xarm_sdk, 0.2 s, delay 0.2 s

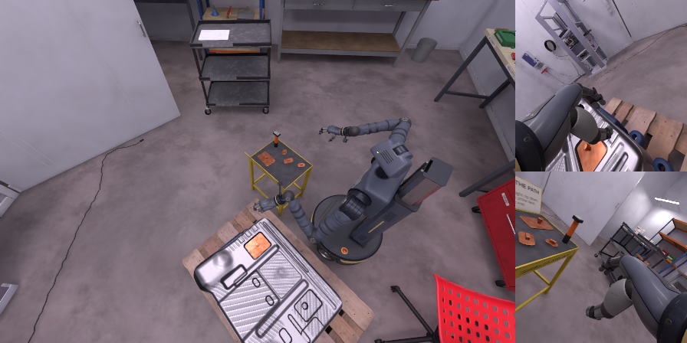R 502 -302 654, 40 9 -91, 90 15 41, 78, tips 15 0 124, 23 93 126, 6 93 125, -10 40 66, -22 39 60. L 500 458 614, 24 26 -94, -58 -74 -35, 46, tips 15 -16 124, 24 -78 126, 6 -77 125, -10 -40 66, -21 -40 59. Base. Camera 121 878 1902, 38 -40 -84, -75 -66 -2
right.set_servo_cartesian([502.1, -302.2, 654.5, 155.9, -1.4, 100.4])
right.set_gripper_position(686)
right.move_thumb(14.9, 0.5, 124.1)
right.move_index(23.5, 93.2, 125.5)
right.move_middle(5.9, 92.8, 125.3)
right.move_ring(-10.2, 40.1, 66.4)
right.move_little(-21.6, 39.3, 60.0)
left.set_servo_cartesian([499.6, 458.4, 613.5, -159.6, -1.5, -38.6])
left.set_gripper_position(408)
left.move_thumb(15.2, -16.3, 124.2)
left.move_index(23.9, -77.5, 125.7)
left.move_middle(6.0, -77.4, 125.0)
left.move_ring(-9.8, -40.3, 65.6)
left.move_little(-21.5, -39.5, 59.1)
base.move(0.0, 0.0, 0.0)

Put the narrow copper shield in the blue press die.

right.set_servo_cartesian([502.1, -302.2, 654.6, 155.8, -1.4, 100.4])
right.set_gripper_position(688)
right.move_thumb(15.1, 0.8, 124.3)
right.move_middle(6.0, 93.0, 125.3)
right.move_ring(-10.2, 40.1, 66.8)
right.move_little(-21.4, 39.4, 60.0)
left.set_servo_cartesian([553.7, 382.8, 653.4, -158.7, -1.1, -48.9])
left.set_gripper_position(407)
left.move_thumb(15.1, -16.0, 124.3)
left.move_middle(6.0, -78.1, 125.1)
left.move_ring(-9.8, -40.3, 65.3)
left.move_little(-21.3, -39.5, 58.4)
